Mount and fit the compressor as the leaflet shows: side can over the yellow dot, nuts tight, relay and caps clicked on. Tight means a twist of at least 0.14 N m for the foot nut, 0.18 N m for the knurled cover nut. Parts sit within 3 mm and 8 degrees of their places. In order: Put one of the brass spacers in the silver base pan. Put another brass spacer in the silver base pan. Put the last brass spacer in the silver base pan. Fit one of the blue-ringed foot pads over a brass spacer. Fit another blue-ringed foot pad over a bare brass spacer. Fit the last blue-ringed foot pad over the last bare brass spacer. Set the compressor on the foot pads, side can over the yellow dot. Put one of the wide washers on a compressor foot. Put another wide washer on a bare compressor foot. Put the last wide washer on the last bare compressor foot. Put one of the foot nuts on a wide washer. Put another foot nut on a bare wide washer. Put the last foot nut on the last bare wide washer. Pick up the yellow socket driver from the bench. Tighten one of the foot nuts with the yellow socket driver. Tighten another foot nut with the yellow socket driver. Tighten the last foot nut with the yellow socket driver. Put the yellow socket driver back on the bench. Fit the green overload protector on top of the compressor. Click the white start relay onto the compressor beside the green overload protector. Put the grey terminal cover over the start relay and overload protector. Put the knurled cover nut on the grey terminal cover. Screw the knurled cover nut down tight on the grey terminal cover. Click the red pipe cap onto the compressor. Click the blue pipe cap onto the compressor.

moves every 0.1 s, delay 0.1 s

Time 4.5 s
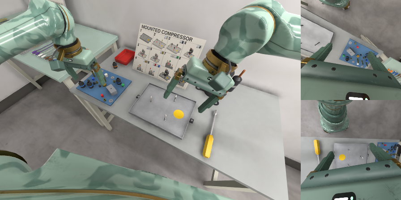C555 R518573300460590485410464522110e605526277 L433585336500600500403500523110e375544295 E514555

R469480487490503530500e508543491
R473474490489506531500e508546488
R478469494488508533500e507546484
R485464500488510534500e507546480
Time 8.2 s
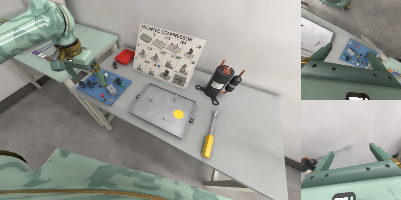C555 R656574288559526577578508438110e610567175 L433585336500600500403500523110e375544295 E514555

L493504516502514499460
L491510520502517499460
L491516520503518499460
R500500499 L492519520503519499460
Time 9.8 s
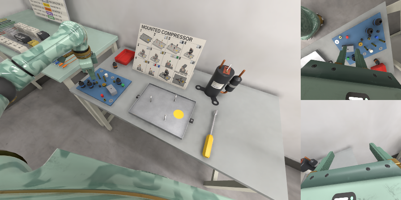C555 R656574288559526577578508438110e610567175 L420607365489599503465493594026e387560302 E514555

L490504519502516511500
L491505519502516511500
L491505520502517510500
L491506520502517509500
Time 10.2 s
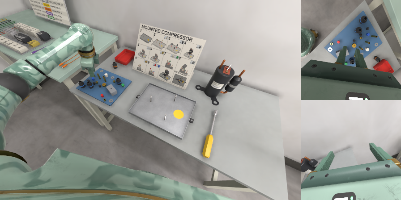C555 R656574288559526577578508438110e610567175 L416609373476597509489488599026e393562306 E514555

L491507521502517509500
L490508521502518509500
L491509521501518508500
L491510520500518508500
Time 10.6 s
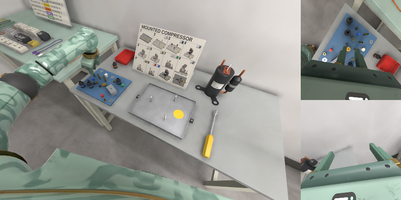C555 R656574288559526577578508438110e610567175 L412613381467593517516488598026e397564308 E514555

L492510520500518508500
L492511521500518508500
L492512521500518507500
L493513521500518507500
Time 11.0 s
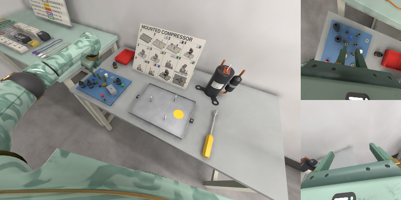C555 R656574288559526577578508438110e610567175 L408618390463589525542492591026e401565310 E514555

L493514520500518507500
L496517519501516507500
L497517516501513506500
L499511510501508503500
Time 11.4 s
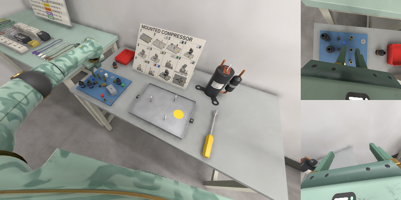C555 R656574288559526577578508438110e610567175 L405625398461586533563499577026e406566312 E514555

hold
hold
hold
L500512499500500500494
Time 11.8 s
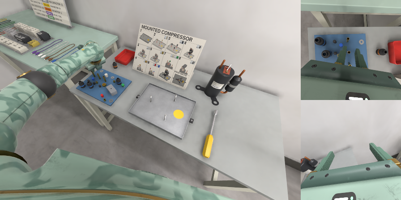C555 R656574288559526577578508438110e610567175 L405627401461585536569500573026e408566312 E514555

L500524498
L501529498
L500525499
L500518500
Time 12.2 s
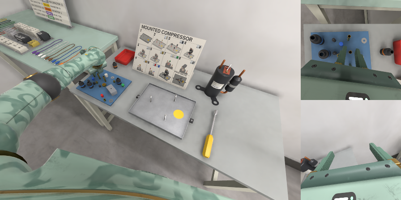C555 R656574288559526577578508438110e610567175 L405635400461585536569500573022e411569312 E514555

L500511500
L500505500
hold
hold
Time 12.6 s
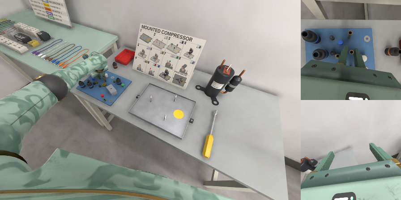C555 R656574288559526577578508438110e610567175 L405641400461585536569500573020e415570313 E514555

L500499500501500500480
hold
L500500499
hold
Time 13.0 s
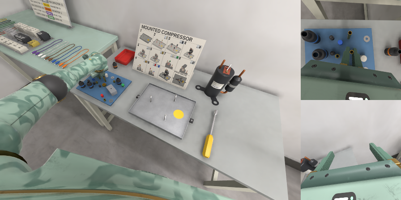C555 R656574288559526577578508438110e610567175 L405641400461584537569500573009e414570313 E514555

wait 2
L500498500
L500486500
L500473500
L500467499
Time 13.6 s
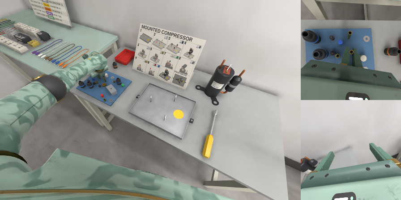C555 R656574288559526577578508438110e610567175 L405639400461584537569500573009e413570312 E514555

L499470499
L499481500
hold
L500499500
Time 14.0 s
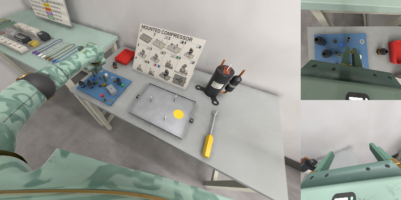C555 R656574288559526577578508438110e610567175 L405628400461584537569500573009e407567311 E514555

hold
L502498498
L509490493500503500500
L518482486499507500500
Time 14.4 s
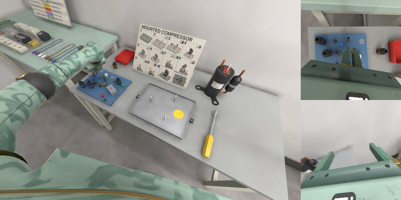C555 R656574288559526577578508438110e610567175 L405628400461584537569500573009e407567311 E514555

L530483476499511500500
L539489468499514500500
L544494465499516500500
L545497464499516500500
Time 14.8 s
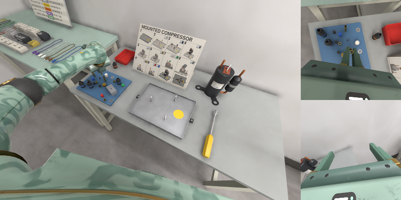C555 R656574288559526577578508438110e610567175 L419621389468584543580500559009e398568306 E514555

L545498464499516499500
L546499463499516499500
L546499463500517500500
L546498464500517500500
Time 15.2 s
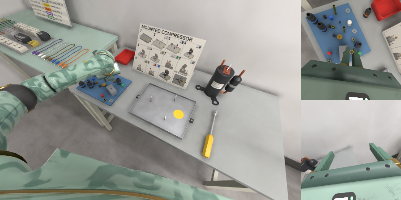C555 R656574288559526577578508438110e610567175 L438620375480585549592499539009e394570302 E514555

L546498463499517500500
L546498463499516500500
L546499463500516500500
L547498463500517500500
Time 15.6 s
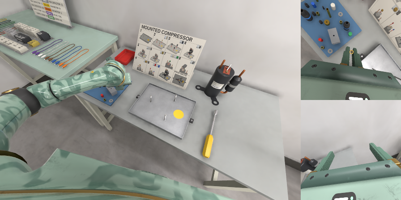C555 R656574288559526577578508438110e610567175 L458619360492585553599500516009e396573301 E514555

L546498463499517500500
L546498463499517500500
L546498463500516500500
L545498463500516500500
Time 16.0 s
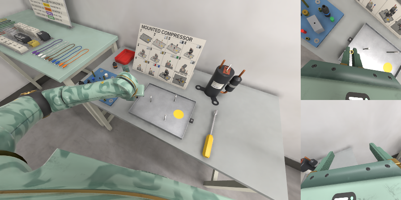C555 R656574288559526577578508438110e610567175 L477618344504585553600500492009e403578302 E514555

L545498463500517500500
L546498463500517500500
L545499464500516499500
L543501465499515499500
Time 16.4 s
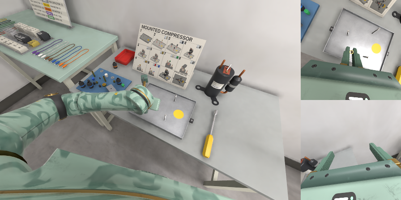C555 R656574288559526577578508438110e610567175 L496617329516585551595500469009e415583304 E514555

L535505470499513500500
L524509478500510500500
L512507488
hold
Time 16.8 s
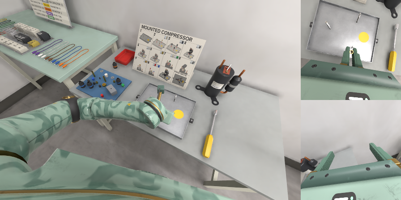C555 R656574288559526577578508438110e609567175 L509620318524585547589500454009e425587304 E514555

hold
hold
hold
L504502505
L509505510
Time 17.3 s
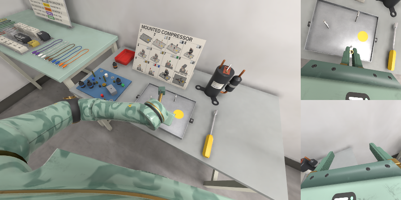C555 R656574288559526577578508438110e610567175 L510620318525585547588500453009e426587303 E514555

L511506512
L510506510
L506504506
L502503502
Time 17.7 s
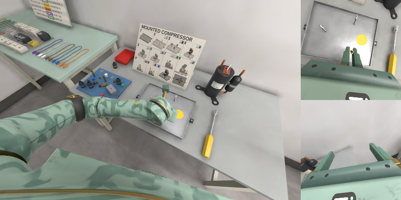C555 R656574288559526577578508438110e609567175 L514623322525585547588500453009e429586304 E514555

L500502500
L500502499
L500503499
L500505499
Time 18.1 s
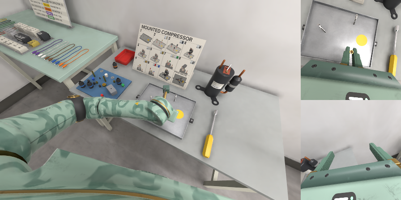C555 R656574288559526577578508438110e610567175 L515624322525585547588500453009e429587304 E514555

L500506500
L500506500
hold
hold
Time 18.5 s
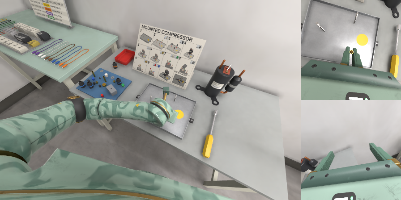C555 R656574288559526577578508438110e610567175 L515627322525585547588500453009e429587304 E514555

hold
hold
L500509500
L500518500
L500522500
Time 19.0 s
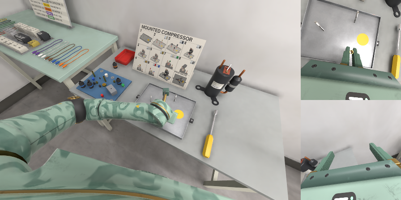C555 R656574288559526577578508438110e610567175 L515628322525585547588500453009e429587303 E514555

L500522500
L500521500
L500518500
L500511500
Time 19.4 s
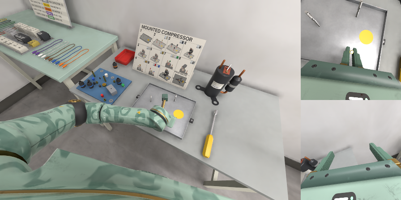C555 R656574288559526577578508438110e610567175 L515638322525585547588500453009e429589301 E514555

hold
hold
hold
L500499500500500500517
hold
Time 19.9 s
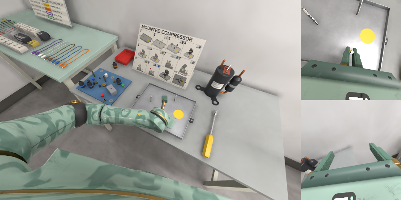C555 R656574288559526577578508438110e610567175 L514640322525585547588500453009e429590301 E514555

hold
hold
L500493500
L500481500
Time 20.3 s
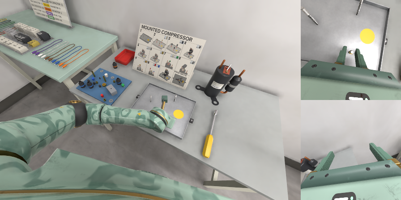C555 R656574288559526577578508438110e610567175 L514640322525585547588500453026e429590301 E514555

L499472500
L499469499
L492472505
L479479516500498500500
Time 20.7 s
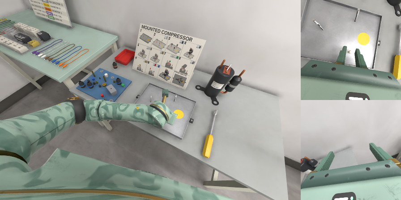C555 R656574288559526577578508438110e610567175 L514629322525585547588499453026e429588303 E514555

L467487525500496500500
L459494531500495500500
L456498533500496500500
L455500534500496500500
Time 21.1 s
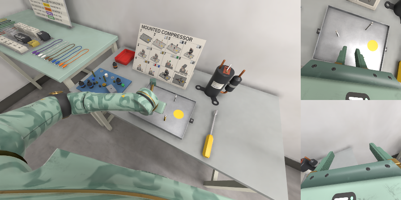C555 R656574288559526577578508438110e610567175 L500624333523585548591500458026e417583305 E514555

L455501533500495500500
L454500534500495500500
L454500534500495500500
L455500534500495500500
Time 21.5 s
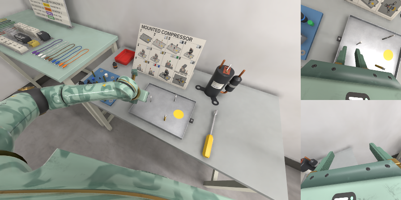C555 R656574288559526577578508438110e610567175 L481624347520585549593499464026e401575304 E514555

L455501533500495500500
L455501534500495500500
L455501533500496501500
L455500533500496501500
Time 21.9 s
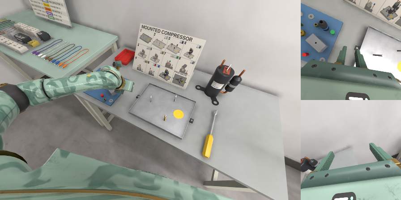C555 R656574288559526577578508438110e610567175 L464625360517585550595499470026e391568301 E514555

L455500533500495500500
L455500534500495500500
L455501534500495500500
L455501533500495500500
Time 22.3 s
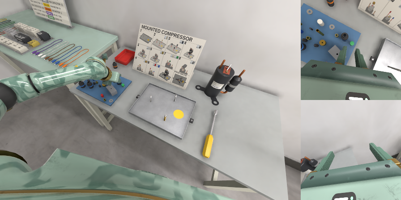C555 R656574288559526577578508438110e610567175 L443625376513585551597500477026e385563299 E514555

L455501533501495500500
L456502533501495500500
L462506529500496500500
L471510522500497500500
